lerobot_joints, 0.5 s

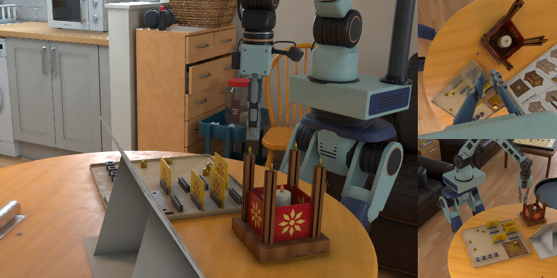R joints -10 31 10 98 -7 52 -107, 512 158 219, 0 0 -100, 76 65 0, 22. Torso joints 383. Base. Camera 1332 952 535, -63 -72 -29, -76 65 2
{"j1.pos": -10.3, "j2.pos": 30.8, "j3.pos": 10.4, "j4.pos": 98.1, "j5.pos": -6.9, "j6.pos": 51.6, "j7.pos": -106.7, "grip.pos": 16, "t1.pos": 382.7, "forward.pos": 0.0, "left.pos": 0.0, "turn_left.pos": 0.0}

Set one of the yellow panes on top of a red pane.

{"j1.pos": -8.9, "j2.pos": 31.0, "j3.pos": 5.1, "j4.pos": 102.6, "j5.pos": -3.6, "j6.pos": 46.5, "j7.pos": -92.8, "grip.pos": 16, "t1.pos": 382.6, "forward.pos": -0.1, "left.pos": -0.1, "turn_left.pos": 0.0}
